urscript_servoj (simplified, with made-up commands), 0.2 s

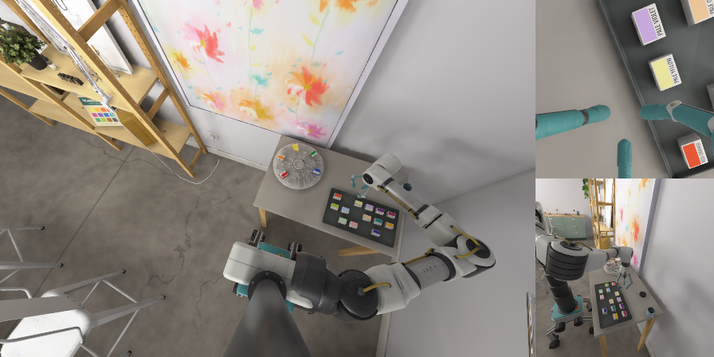R joints 74 61 -96 110 75 -74 -74, 519 -321 55, 0 0 -100, -58 82 0, 36, tips 0 -24 200, 21 12 199, -21 12 200. Torso joints 429. Base. Camera 36 8 1129, 34 12 -93, 31 -95 -1
servoj([1.2990, 1.0626, -1.6828, 1.9177, 1.3086, -1.2838, -1.2874])
rq_move(203)
set_thumb([0.000, -0.024, 0.200])
set_index([0.021, 0.012, 0.199])
set_middle([-0.021, 0.012, 0.200])
set_torso([0.429])
set_base([0.000, 0.000, 0.0000])

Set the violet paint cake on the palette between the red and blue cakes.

servoj([1.2840, 1.2019, -1.6872, 1.9618, 1.3026, -1.2546, -1.5259])
rq_move(204)
set_middle([-0.020, 0.012, 0.200])
set_base([0.000, 0.000, -0.0002])
